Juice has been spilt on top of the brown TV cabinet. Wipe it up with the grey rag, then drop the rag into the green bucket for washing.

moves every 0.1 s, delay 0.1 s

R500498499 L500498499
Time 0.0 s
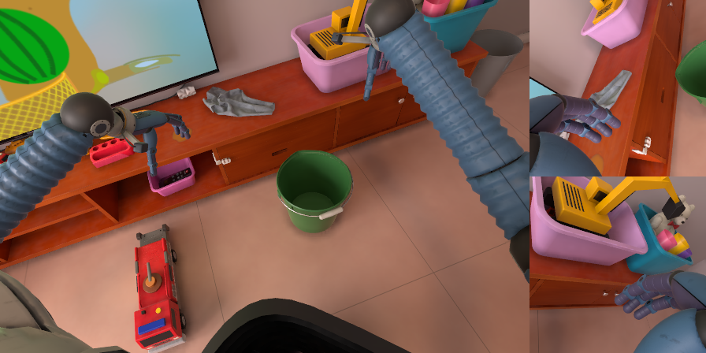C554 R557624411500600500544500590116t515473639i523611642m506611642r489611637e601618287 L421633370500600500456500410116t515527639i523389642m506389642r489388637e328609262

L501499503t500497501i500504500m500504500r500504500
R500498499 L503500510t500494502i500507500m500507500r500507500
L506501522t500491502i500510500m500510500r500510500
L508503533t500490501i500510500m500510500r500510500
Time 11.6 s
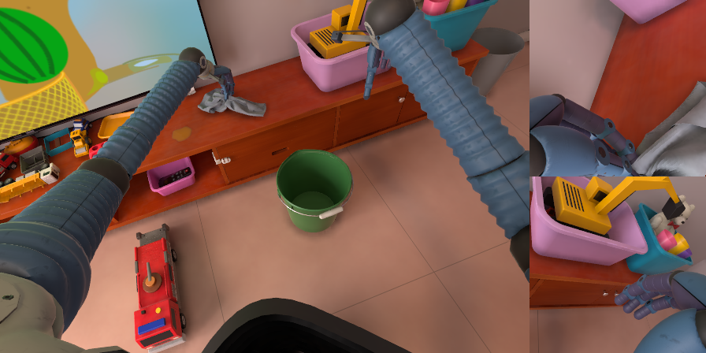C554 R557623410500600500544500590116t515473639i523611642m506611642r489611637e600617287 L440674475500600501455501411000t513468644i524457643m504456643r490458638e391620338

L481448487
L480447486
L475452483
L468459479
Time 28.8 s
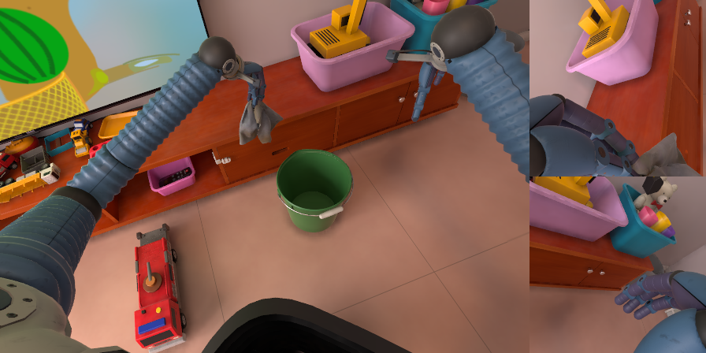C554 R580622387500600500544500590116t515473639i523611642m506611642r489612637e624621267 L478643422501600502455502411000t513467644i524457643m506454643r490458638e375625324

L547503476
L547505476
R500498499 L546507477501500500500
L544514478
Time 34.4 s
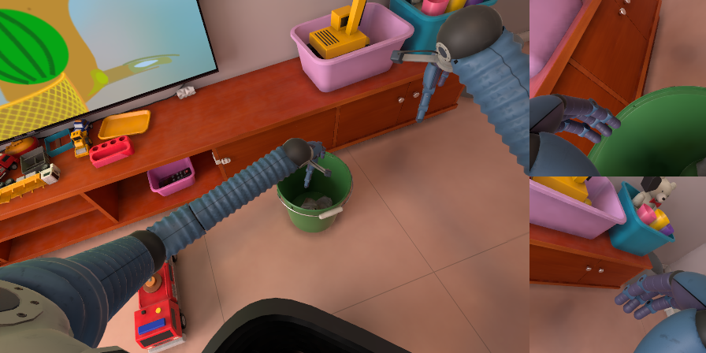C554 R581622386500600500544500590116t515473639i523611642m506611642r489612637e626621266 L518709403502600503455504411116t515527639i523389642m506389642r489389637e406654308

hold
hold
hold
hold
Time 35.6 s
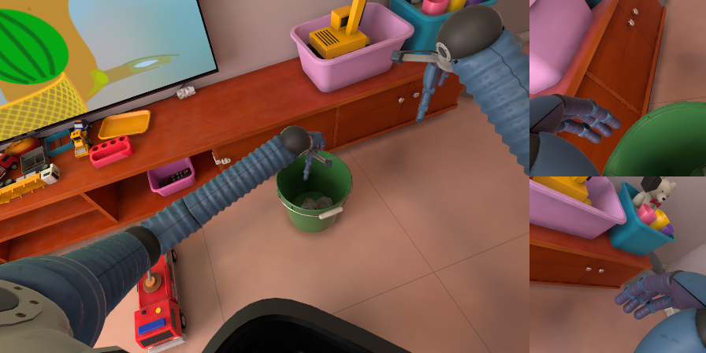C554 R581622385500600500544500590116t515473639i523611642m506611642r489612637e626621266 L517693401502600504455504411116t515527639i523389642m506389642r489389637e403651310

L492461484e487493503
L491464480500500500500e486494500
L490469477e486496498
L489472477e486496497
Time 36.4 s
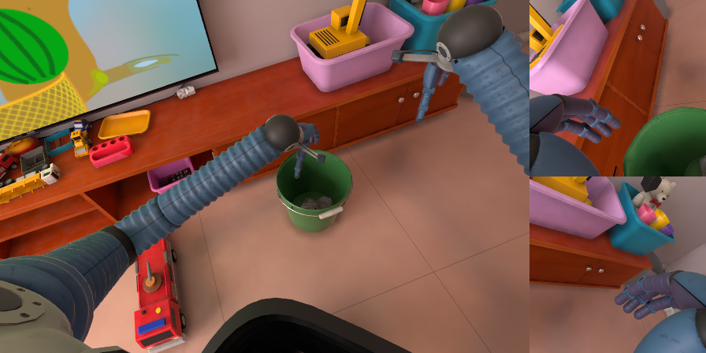C554 R581622386500600500544500590116t515473639i523611642m506611642r489612637e626621266 L510670386502600504455505411116t515527639i523389642m506389642r489389637e391647310

hold
hold
L500498499
hold
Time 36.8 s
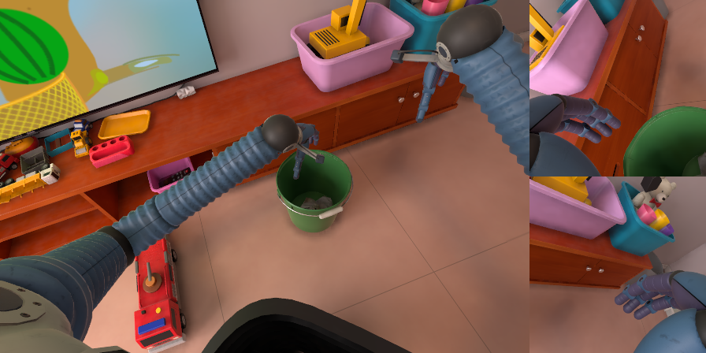C554 R581622386500600500544500590116t515473639i523611642m506611642r489612637e626621266 L509669385502600504455504411116t515527639i523389642m506389642r489389637e390647309

hold
hold
hold
hold
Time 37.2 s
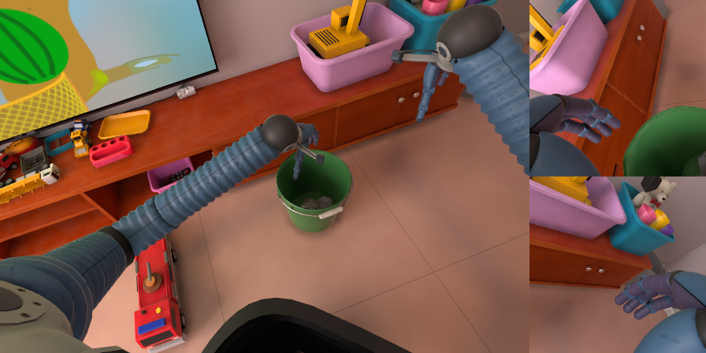C554 R581622386500600500544500590116t515473639i523611642m506611642r489612637e626621266 L509669385502600504455504411116t515527639i523389642m506389642r489389637e390647309

hold
hold
hold
hold
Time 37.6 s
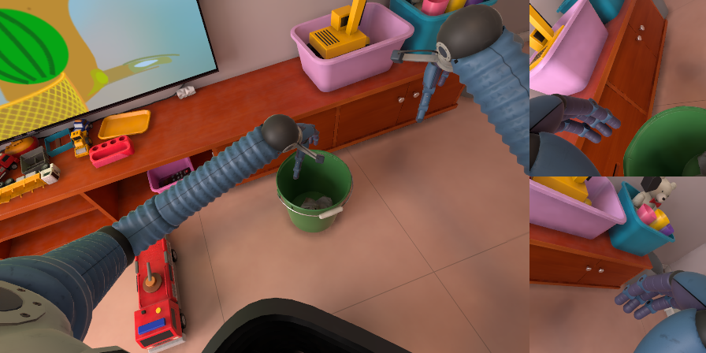C554 R581622386500600500544500590116t515473639i523611642m506611642r489612637e626621266 L509669385502600504455504411116t515527639i523389642m506389642r489389637e390647309

hold
hold
hold
hold
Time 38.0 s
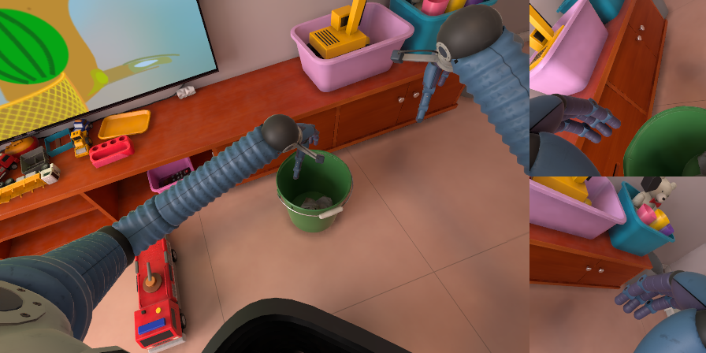C554 R581622386500600500544500590116t515473639i523611642m506611642r489612637e626621266 L509669385502600504455504411116t515527639i523389642m506389642r489389637e390647309

hold
hold
hold
hold
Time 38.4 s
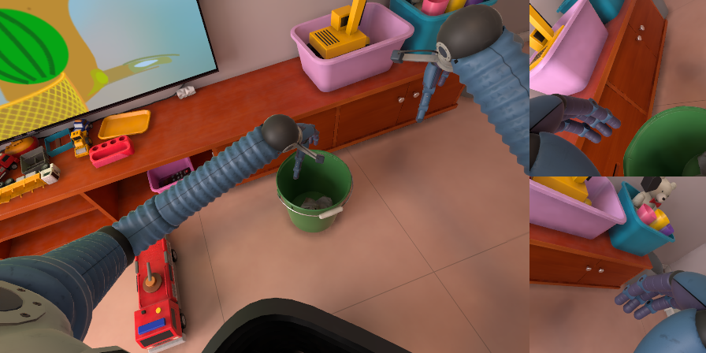C554 R581622386500600500544500590116t515473639i523611642m506611642r489612637e626621266 L509669385502600504455504411116t515527639i523389642m506389642r489389637e390647309

hold
hold
hold
hold
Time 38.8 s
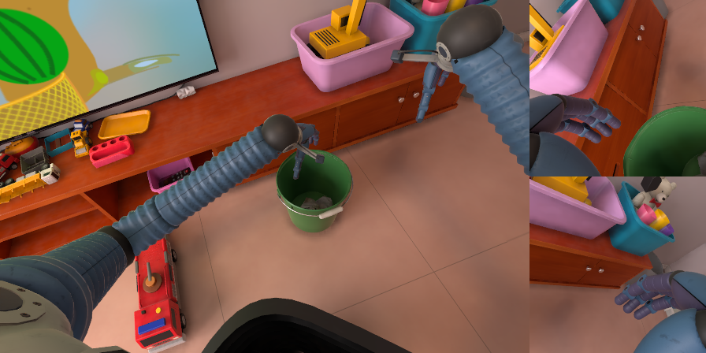C554 R581622386500600500544500590116t515473639i523611642m506611642r489612637e626621266 L509669385502600504455504411116t515527639i523389642m506389642r489389637e390647309

hold
hold
hold
hold
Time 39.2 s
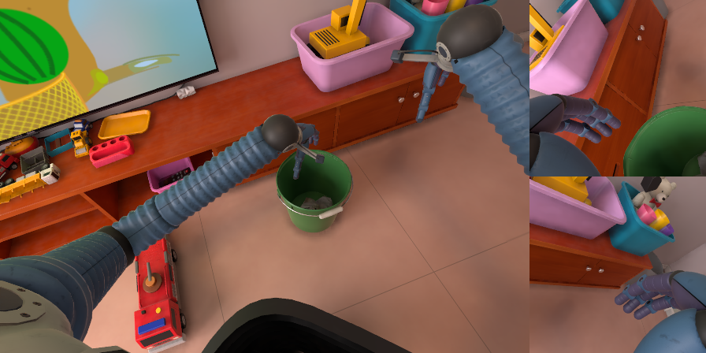C554 R581622386500600500544500590116t515473639i523611642m506611642r489612637e626621266 L509669385502600504455504411116t515527639i523389642m506389642r489389637e390647309

hold
hold
hold
hold
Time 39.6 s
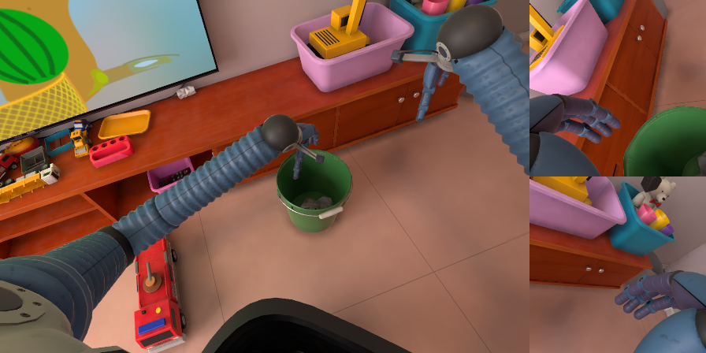C554 R581622386500600500544500590116t515473639i523611642m506611642r489612637e626621266 L509669385502600504455504411116t515527639i523389642m506389642r489389637e390647309

hold
hold
hold
hold
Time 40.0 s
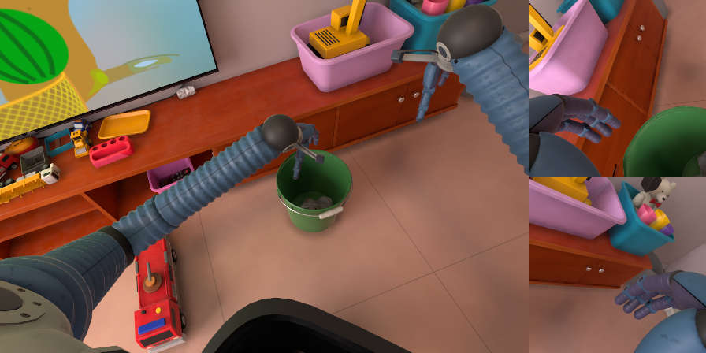C554 R581622386500600500544500590116t515473639i523611642m506611642r489612637e626621266 L509669385502600504455504411116t515527639i523389642m506389642r489389637e390647309

hold
hold
hold
hold
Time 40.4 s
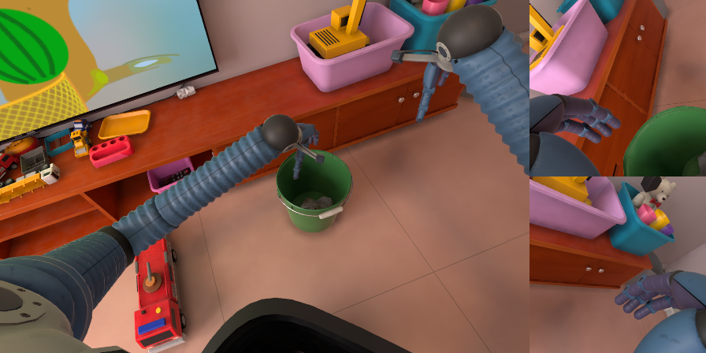C554 R581622386500600500544500590116t515473639i523611642m506611642r489612637e626621266 L509669385502600504455504411116t515527639i523389642m506389642r489389637e390647309

hold
hold
hold
hold
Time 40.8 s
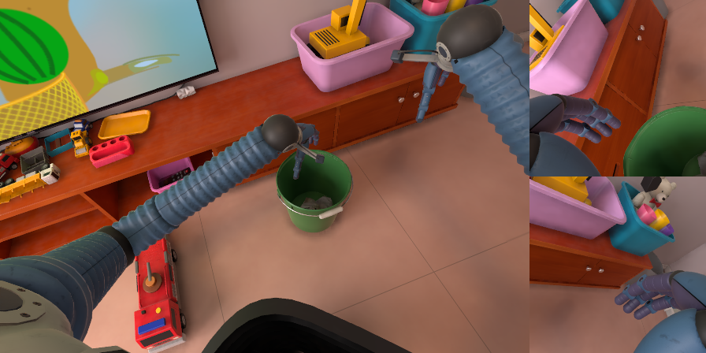C554 R581622386500600500544500590116t515473639i523611642m506611642r489612637e626621266 L509669385502600504455504411116t515527639i523389642m506389642r489389637e390647309

hold
hold
hold
hold
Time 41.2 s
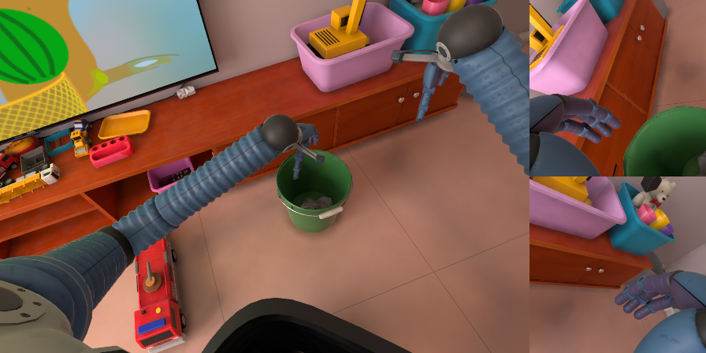C554 R581622386500600500544500590116t515473639i523611642m506611642r489612637e626621266 L509669385502600504455504411116t515527639i523389642m506389642r489389637e390647309

done
